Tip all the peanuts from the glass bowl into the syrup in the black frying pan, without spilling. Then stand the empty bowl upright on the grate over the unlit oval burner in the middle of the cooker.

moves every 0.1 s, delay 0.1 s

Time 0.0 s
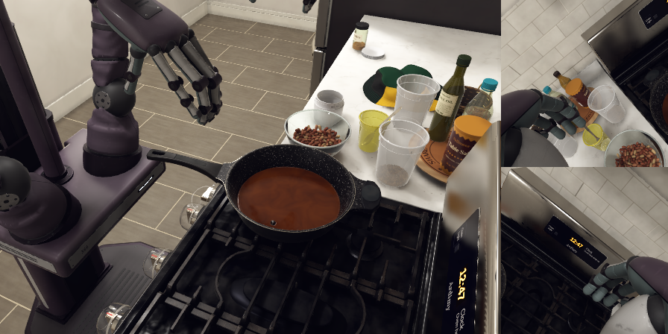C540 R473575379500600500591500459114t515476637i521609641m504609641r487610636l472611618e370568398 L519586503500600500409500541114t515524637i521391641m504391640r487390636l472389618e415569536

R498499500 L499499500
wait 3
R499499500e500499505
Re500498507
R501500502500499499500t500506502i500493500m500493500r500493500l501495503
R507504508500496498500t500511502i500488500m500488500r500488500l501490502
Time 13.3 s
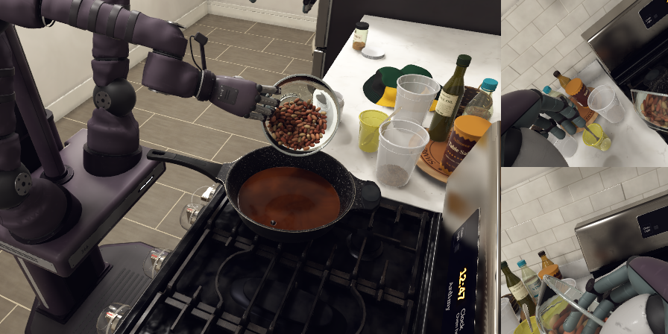C540 R513623461561551560574489434000t517536639i525553641m505547640r487547635l473558620e374571453 L519586503500600500409500541114t515524637i521391641m504391640r487390636l472389618e415570536

hold
Rt497524490i497478489m500498499r500499500l500499500
hold
Ri494477488r501496498
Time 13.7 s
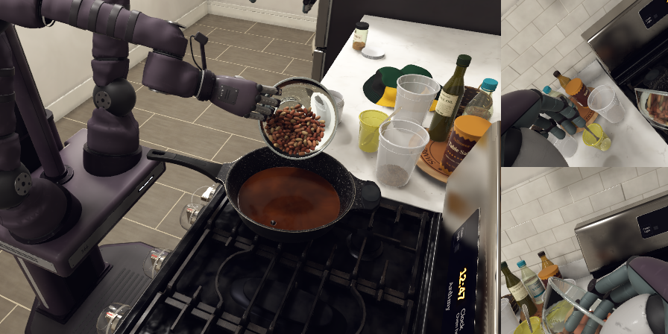C540 R513623461561551560574489434000t517537638i523554642m505547639r488546635l473557620e374571453 L519586503500600500409500541114t515524637i521391641m504391640r487390636l472389618e415569536

hold
Rt498523491r500499500
hold
hold
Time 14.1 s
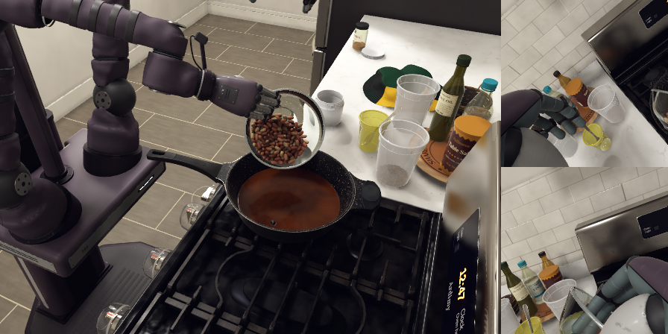C540 R513623461561551560574489434000t517538638i514555641m504546639r489542634l473557620e374571453 L519586503500600500409500541114t515524637i521391641m504391640r487390636l472389618e415569536

Rt495521491i504475487
R498497499499500500500
R498497499t493521491i501477488
hold
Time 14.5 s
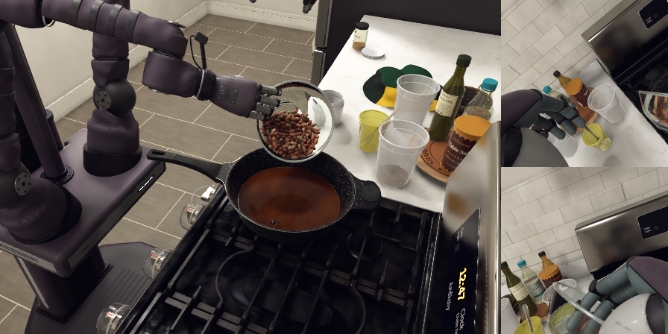C540 R513623461561551560574490434000t520538638i524553641m505546639r488544635l473557620e374571453 L519586503500600500409500541114t515524637i521391641m504391640r487390636l472389618e415569536

R498499500499500499500i497478488r501495497
Rt495520492i502475487r500498499
Rt493519492i503476488m500494496
R498496499500500499500
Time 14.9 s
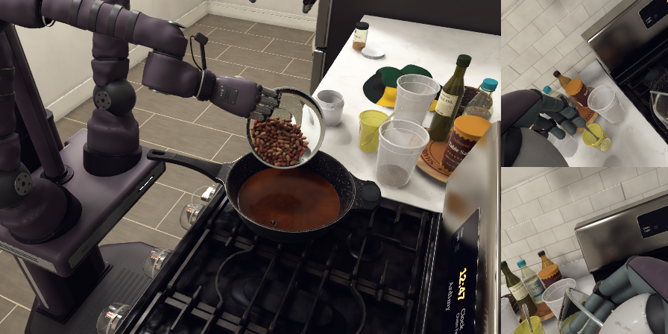C540 R513623461561551560574490434000t519539638i520555642m505545638r488542634l472557620e374571453 L518586503500600500409500541114t515524637i521391641m504391640r487390636l472389618e415569536

Rt490520492i498478489
Ri497478489r501496498
Ri497479489
hold
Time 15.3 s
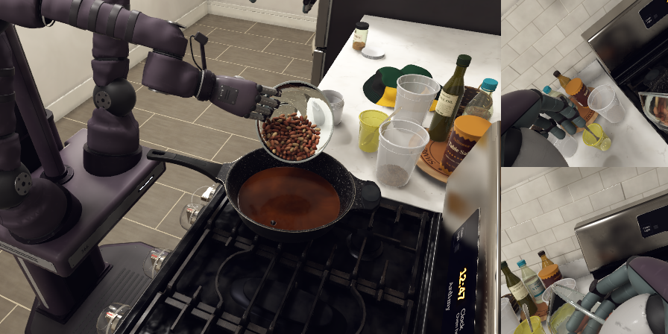C540 R513623461561551561574490434000t519538638i523554642m504546638r488543634l472557620e374571453 L519586503500600500409500541114t515524637i521391641m504391640r487390636l472389618e415569536

hold
hold
R499497500
hold
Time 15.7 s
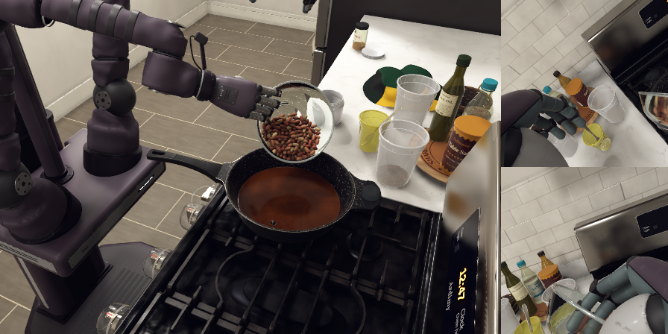C540 R513623461561551561574490434000t519538638i522554642m504546639r488543635l472557620e374571453 L519586503500600500409500541114t515524637i521391641m504391640r487390636l472389618e415569536

hold
Rt489521491r500499499
hold
hold
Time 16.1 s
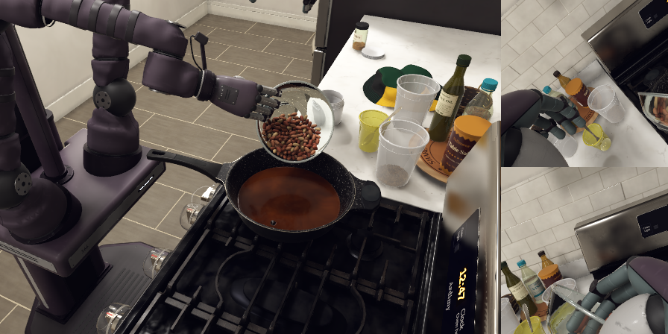C540 R513623461561551561574490434000t518538638i522554642m504546639r488543634l472557620e374571453 L519586503500600500409500541114t515524637i521391641m504391640r487390636l472389618e415569536

Ri496478488m501495497r501497499
hold
Rt491520492i499475487m500494497
Rt492519492i503474486r499502501
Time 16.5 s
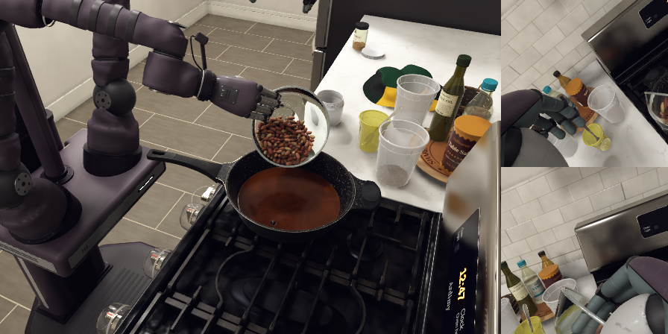C540 R513623461561551561574490434000t516538638i515554641m504546639r489541634l472557620e374571453 L519586503500600500409500541114t515524637i521391641m504391640r487390636l472389618e415569536

Rt491520492i504476488
hold
Rt490521491i497478489
Rt491524490i492483490r502494497
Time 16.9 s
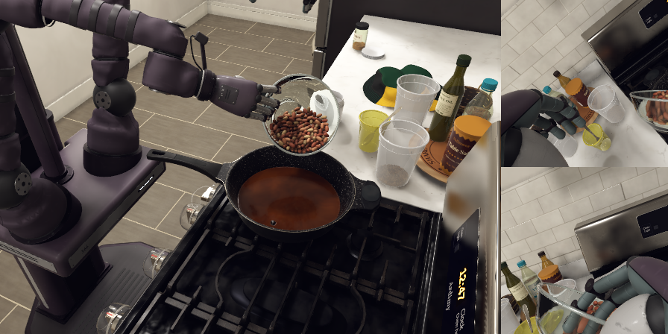C540 R513623461561551561574490434000t517535639i527550641m504546639r487547637l472558621e374571453 L519586503500600500409500541114t515524637i521391641m504391640r487390636l472389618e415569536

hold
Rt493523491i497478488m501494496l500499500
Rt493522491i500475486r499501500
Ri500476487m501496497
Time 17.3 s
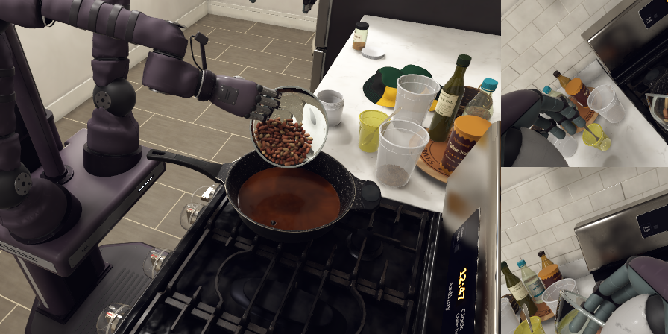C540 R513623461561551561574490434000t516536639i520555642m504545638r489541634l472556620e374571453 L519586503500600500409500541114t515524637i521391641m504391640r487390636l472389618e415569536

hold
Rm500494496r501497498l500499500
hold
hold
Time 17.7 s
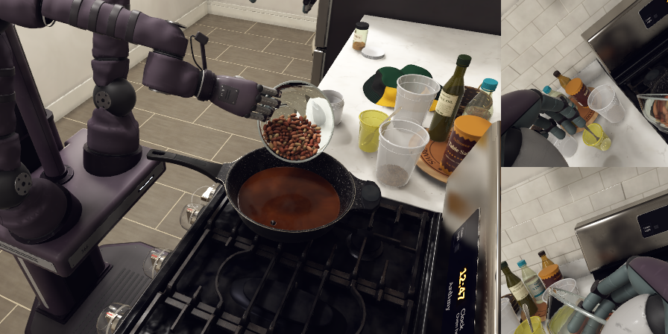C540 R513623461561551561574490434000t515537638i521553641m504547638r488543634l472556620e374571453 L519586503500600500409500541114t515524637i521391641m504391640r487390636l472389618e415569536

hold
hold
hold
hold
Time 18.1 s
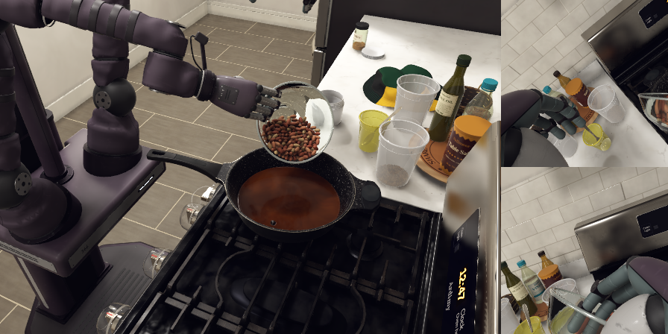C540 R513623461561551561574490434000t515536638i521553641m503546638r488543634l472555620e374571453 L519586503500600500409500541114t515524637i521391641m504391640r487390636l472389618e415569536

hold
hold
hold
hold
